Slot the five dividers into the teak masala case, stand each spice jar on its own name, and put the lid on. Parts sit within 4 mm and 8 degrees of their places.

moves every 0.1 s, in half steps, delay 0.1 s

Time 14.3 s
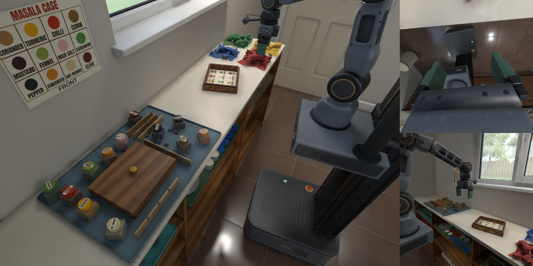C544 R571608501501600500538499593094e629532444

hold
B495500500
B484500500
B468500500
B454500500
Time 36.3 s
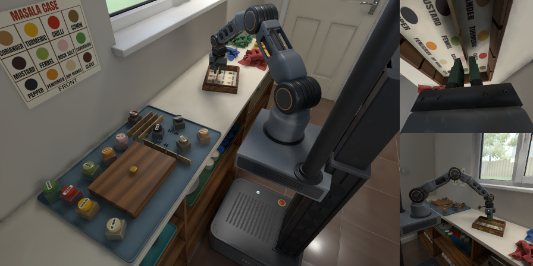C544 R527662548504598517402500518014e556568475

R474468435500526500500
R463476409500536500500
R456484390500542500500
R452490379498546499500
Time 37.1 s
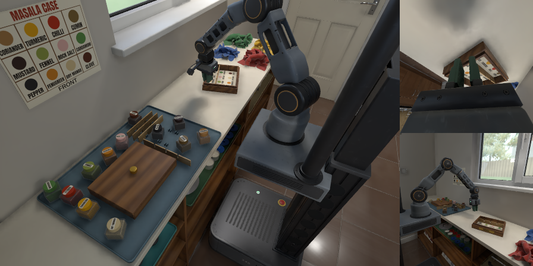C544 R511653507512598514426500567014e550550454

R452498375500548500500
R452498375500548500500
R450498374498548499500
R450498374498548499500
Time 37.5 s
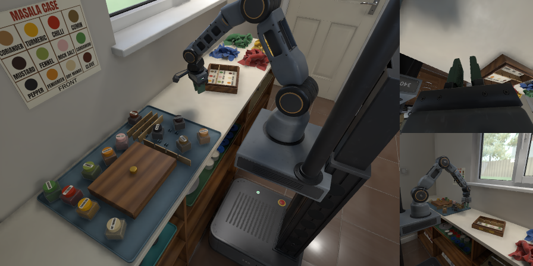C544 R501653481516598509453499588017e545547442

R450500372498548501500
R450502372498548501500
R450502374498548501500
R450502374498548499500
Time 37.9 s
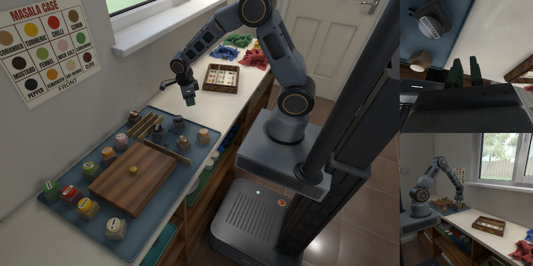C544 R491653455518598503486499599017e541546432

R450504374498548499500
R450506372498548499500
R448508374499546502500
R451510377499544502500
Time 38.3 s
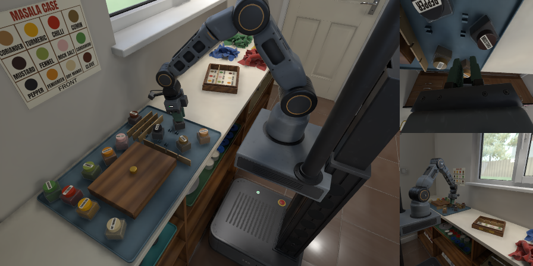C544 R481653429518598497520499598017e535548423

R453512383498540501500
R461516402498532499500
R467516423498524499500
R478514450498514501500
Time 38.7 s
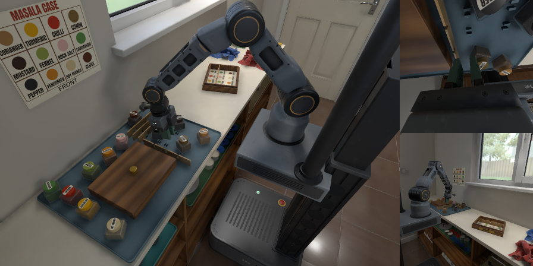C544 R472656407517598493545498589017e530552413

R487510472
R495506488
hold
hold
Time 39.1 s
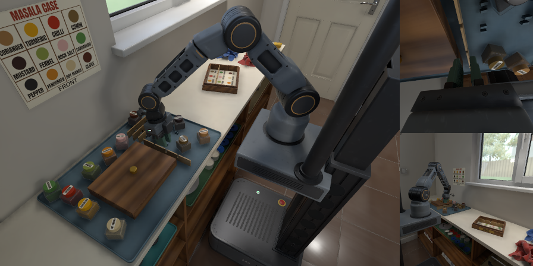C544 R470658401516598492548499587017e527555410

hold
R501502502
R501508502500502500500
R501520502
R502536501
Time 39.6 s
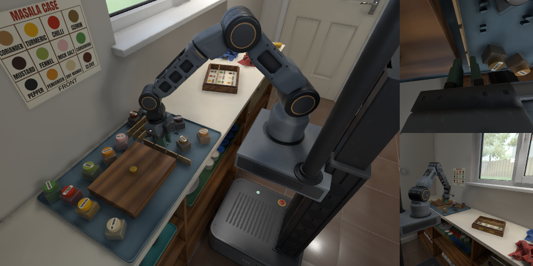C544 R470659402515598492549500587017e527555410

R502548501
R502554501
R500542500
R498528499
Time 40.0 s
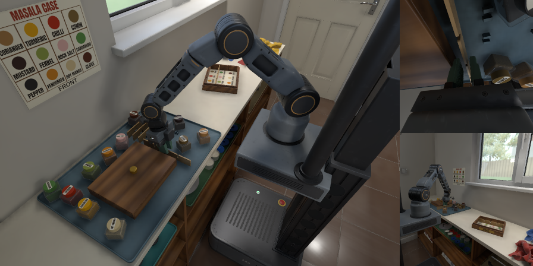C544 R470670402516598492549500587017e522560410

R500512500
R500506500500500500483
hold
hold
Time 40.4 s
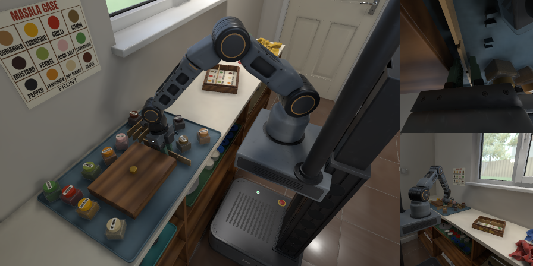C544 R470672402516598492549500587017e521562410

hold
hold
hold
R500498500
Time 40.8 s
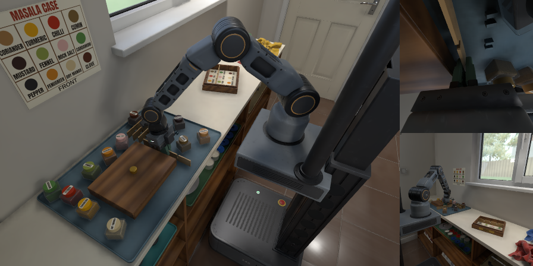C544 R470672402516598492549500587004e521562410

R500490500
R500478500
R502460501
R503444503
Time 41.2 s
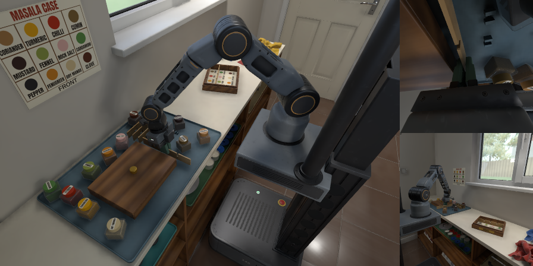C544 R470669402516598492549500587004e522560410

R508434517500504500500
R516436533500508500500
R527450559500514500500
R540466581500520500500
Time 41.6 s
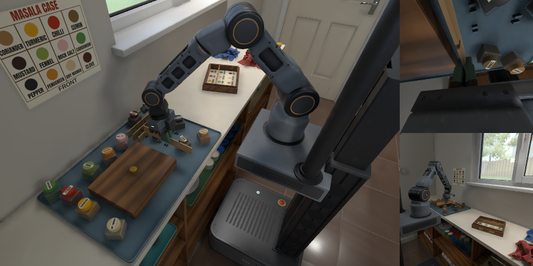C544 R473655408514599491554500584003e531551414

R550480603501526498500
R557488615501530498500
R558492622501532498500
R558492622500532500500
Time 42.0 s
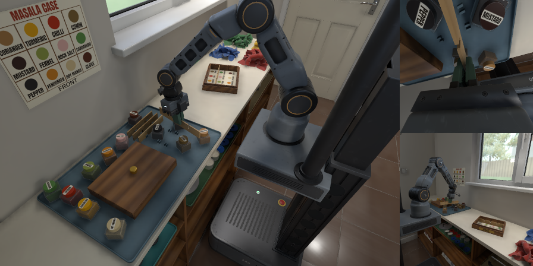C544 R485651431513598487570500571003e539545424

R560494622500532500500
R560498622502530501500
R559500624502530499500
R559500624501532498500
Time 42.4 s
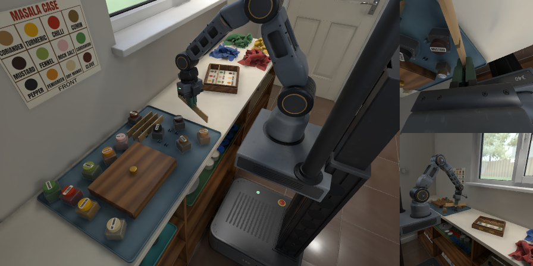C544 R496651453509598485583501556003e545543432

R559500624501532498500
R559500624502532499500
R559502624502530501500
R559502624500530500500
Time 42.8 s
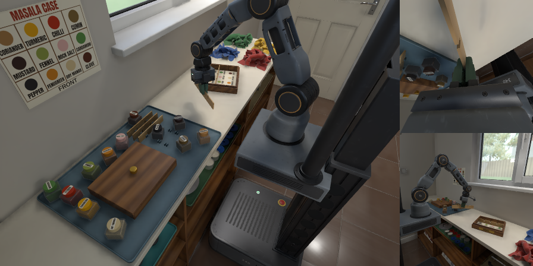C544 R508650479506598483594500535003e551544443

R561504625501532498500
R559504624502532499500
R559506624502530499500
R559508624500530500500
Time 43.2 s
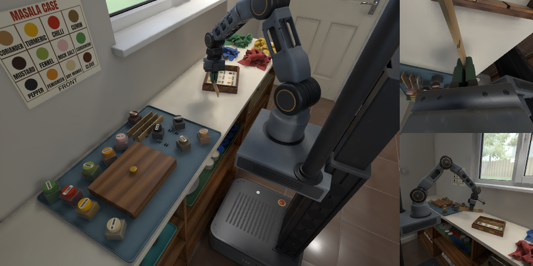C544 R521651504503598482599500514003e555549455

R559512624500532500500
R558512622502530501500
R554516612502526499500
R547522600502520499500
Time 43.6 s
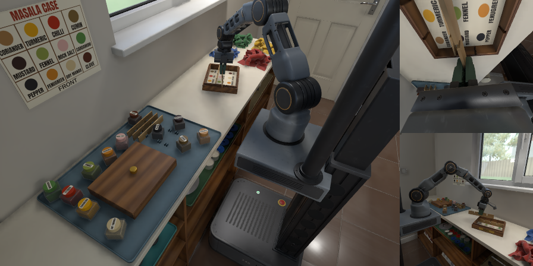C544 R533653529498598482600500492003e560558469

R538528581500512500500
R527528559500506500500
R517524538
R511516522
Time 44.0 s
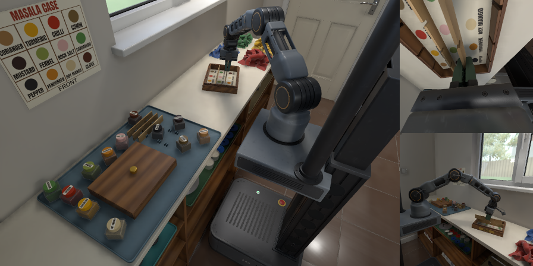C544 R540658544497598482599499484003e564571480

R504508509502500501500
R501502504
hold
hold
R498506499
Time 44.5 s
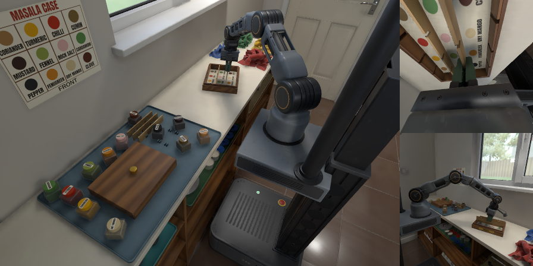C544 R541660546497598482599500484003e564574482

R498510501501502498500
R498512501
R498508499
R501506498
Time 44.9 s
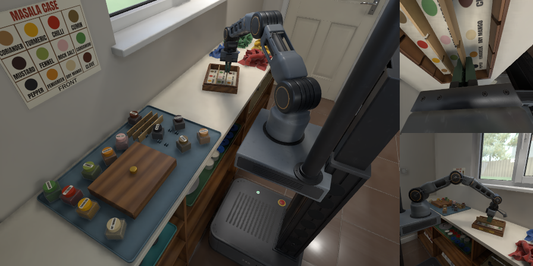C544 R541662546498598483598499483003e564575482

hold
R504502501
R504502501
R502504501
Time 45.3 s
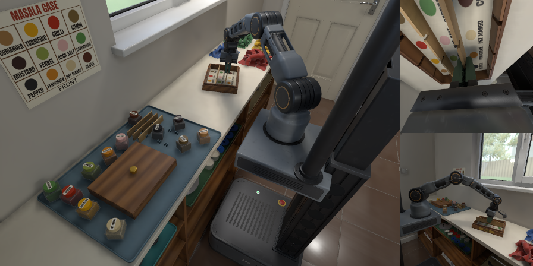C544 R541662546498598482598499483003e564575482

R498502499
R498502499
R498502501
hold
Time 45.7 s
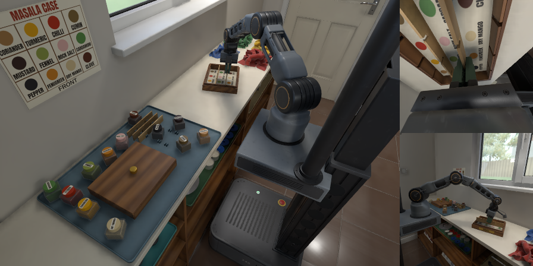C544 R541663546498598483598499483003e564575482

hold
R500500500
hold
R500502500
R500508500
R500514500
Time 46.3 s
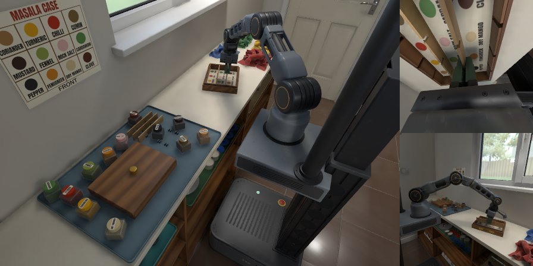C544 R541664546498598483599499483003e564576483

R500520500
R500526500
R500526500
R500522500
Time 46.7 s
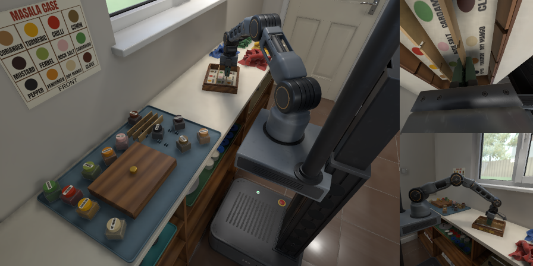C544 R541668546498598482599499483003e563579484

R500516500
R500510500500500500511
hold
hold
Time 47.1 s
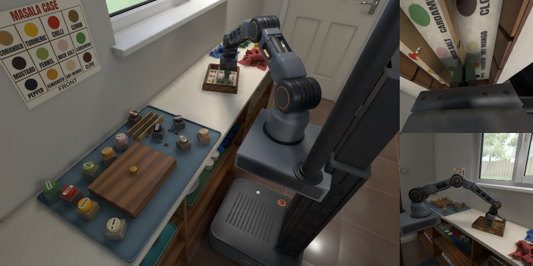C544 R541671546498598483599499483003e563580484

hold
hold
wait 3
R500494500
R500486500
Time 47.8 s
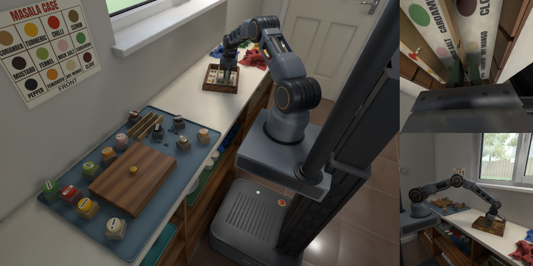C544 R541671546498598483599499483014e563580484

R501472498
R499462498
R494454492
R484452483500502500500
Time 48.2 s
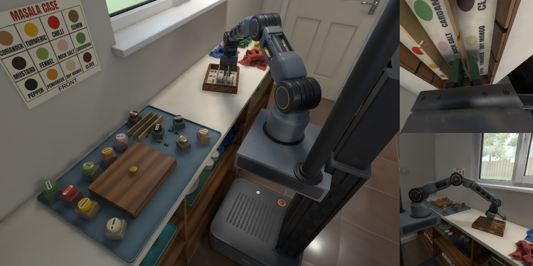C544 R541665546498598483599499483014e564575482

R468458464500504500500
R450466447500506500500
R431476425499506502500
R417484411499508502500
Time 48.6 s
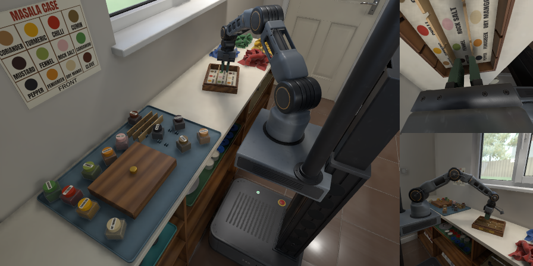C544 R535657539497599483598499480014e561568477

R411488403500508500500
R409490400498508499500
R409492400498508499500
R411494401500510500500
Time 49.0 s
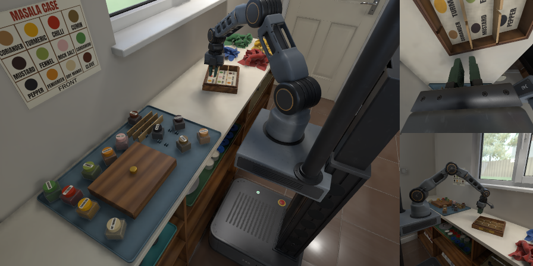C544 R517654520496599483597500475014e554559466

R409496400500510500500
R409498400499508502500
R409498402498508501500
R411498401498508501500
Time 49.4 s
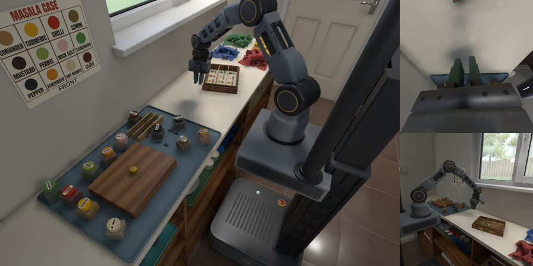C544 R498653499495599484595500469014e546554456

R409498400500508500500
R409500400500510500500
R409502402500510500500
R409504402499508502500
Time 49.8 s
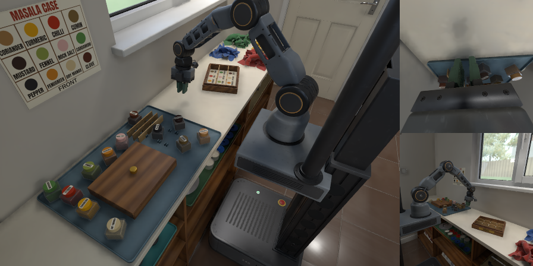C544 R477653476494599484592499462014e536555444

R409504400499508502500
R411506401499508502500
R413510403498508499500
R417512409498508499500
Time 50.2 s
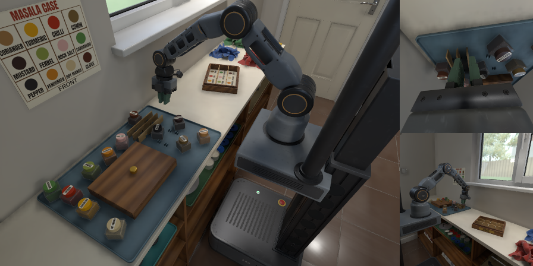C544 R460654458493599485590500457014e529558438

R428514424499506502500
R444514441499504502500
R463514463
R481512480
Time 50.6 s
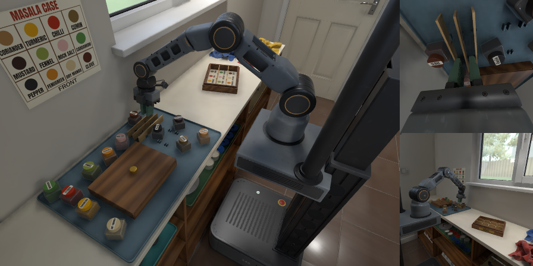C544 R445657441493599485588500453014e520566431

R492506492
hold
hold
hold
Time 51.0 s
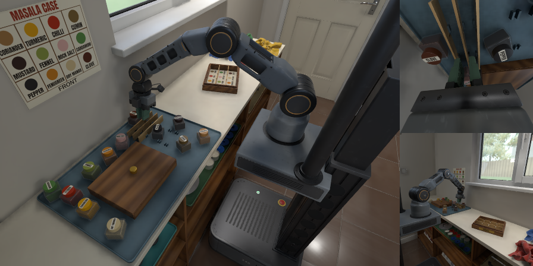C544 R442658438492599485588500453014e519568429

hold
R499508502500502500500
R499516502
R502530501
R502540501
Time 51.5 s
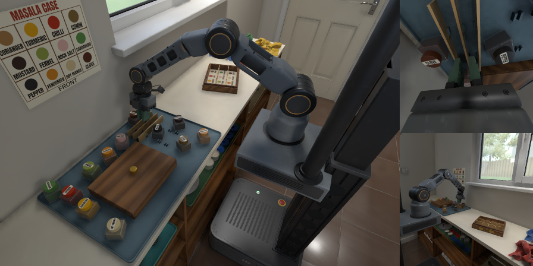C544 R442661439492599485588500452014e518569430

R502548501
R499546502
R499534502
R500520500
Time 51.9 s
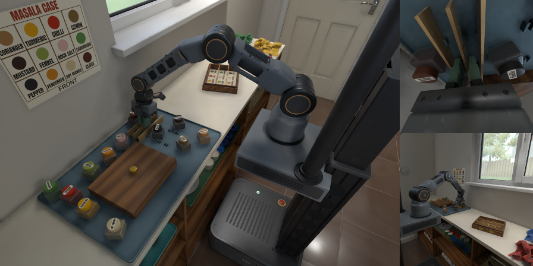C544 R443670439492599485588499452014e516573430

R500510500
R500504500502500501486
hold
R501498498500500500500
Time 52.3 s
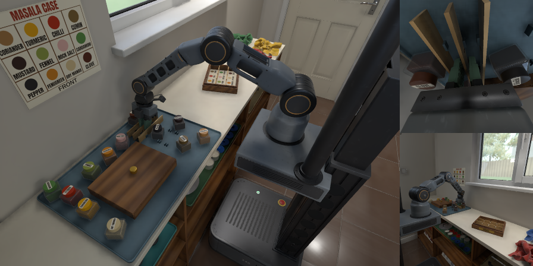C544 R443672439492599486588500452014e515575430

hold
R500500500
hold
hold
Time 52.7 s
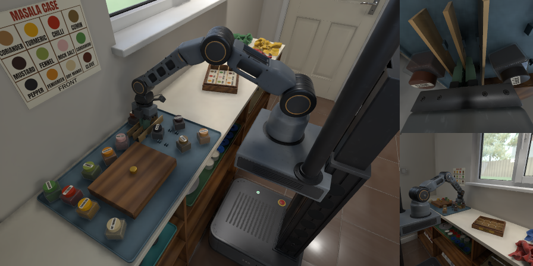C544 R443672439492599485588500452003e515575430

R500490500
R500478500
R502458501
R503442503
R512432516500504500500
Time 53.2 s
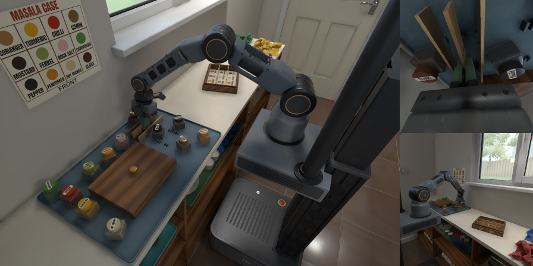C544 R443667438492599485588500452003e516572430

R524436534500510500500
R542452559500518500500
R559466580500524500500
R575480597498530499500
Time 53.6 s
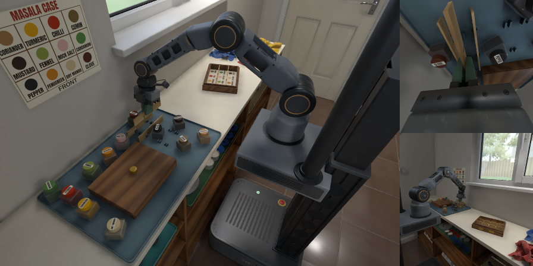C544 R449654447490599486583500444003e525560434

R580488607500534500500
R583492612501534498500
R583494614501534498500
R585496613501534498500
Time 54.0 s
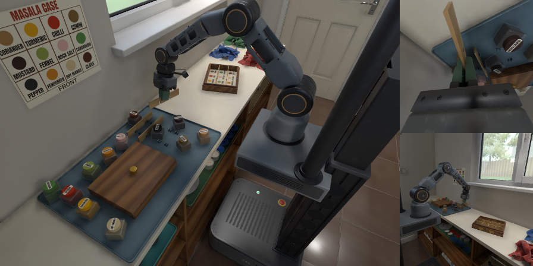C544 R464651467487598488569500428003e533555441

R585498613500534500500
R585500615502534501500
R583500614502534499500
R583500614501534498500
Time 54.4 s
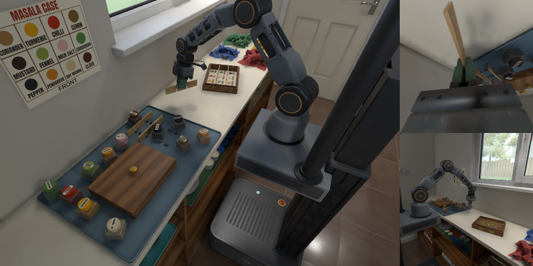C544 R482651490484598491550500413003e542553450

R585500613501534498500
R585502613500534500500
R585504613500536500500
R585506615501536498500
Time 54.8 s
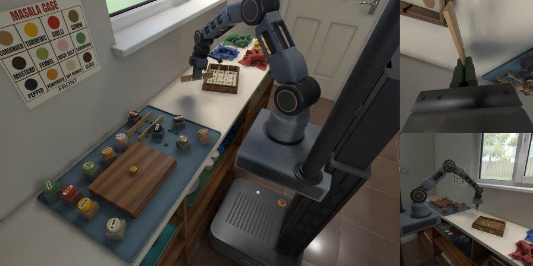C544 R499651514483598495527500404003e550555460

R585508615502534499500
R583510612502534501500
R582512610500532500500
R577516604500528500500
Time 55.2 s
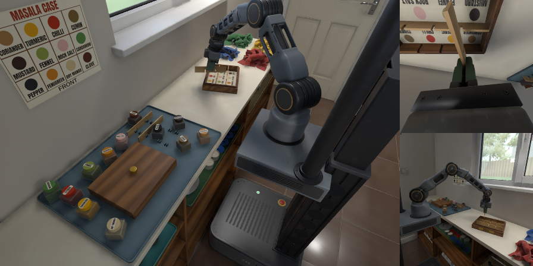C544 R517652537483598499501500400003e557561471

R570522594502524499500
R555526573502516499500
R541526555
R525522536500502500500
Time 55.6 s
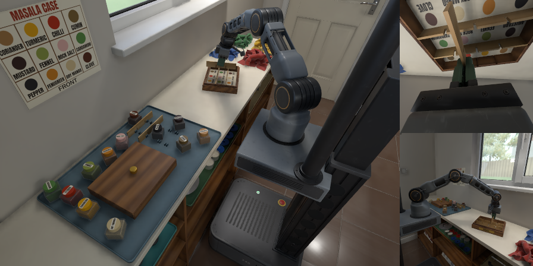C544 R533657558483599502484500401003e564576483

R515516521
hold
R499502502502500501500
hold
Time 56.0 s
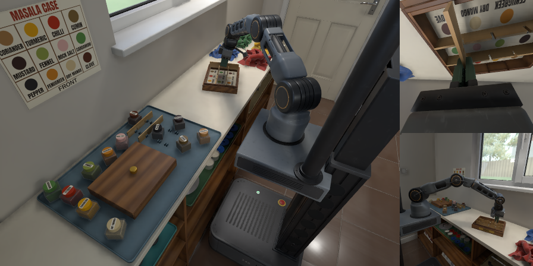C544 R536660562483599502483499401003e565579484

hold
R498504501
R498510501
R498512501
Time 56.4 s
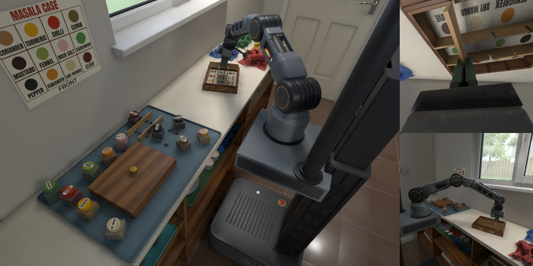C544 R536661562483598503483500401003e565580485

R498510501
R498506499
R499506498
R499506496
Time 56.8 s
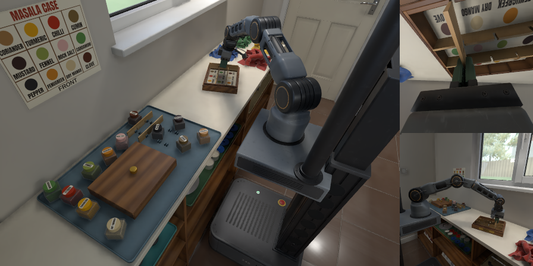C544 R535662562483599503483500401003e564581485

hold
hold
R500506500498502501500
R500508500
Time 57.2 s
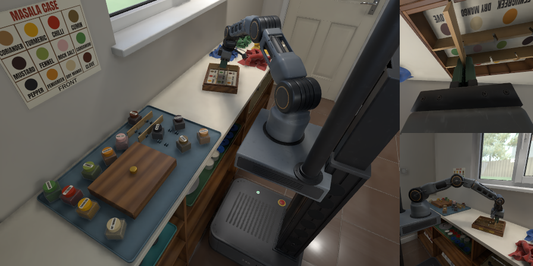C544 R535662562484599503484501401003e564580485

R500508500
R500508500
hold
hold
R501500498
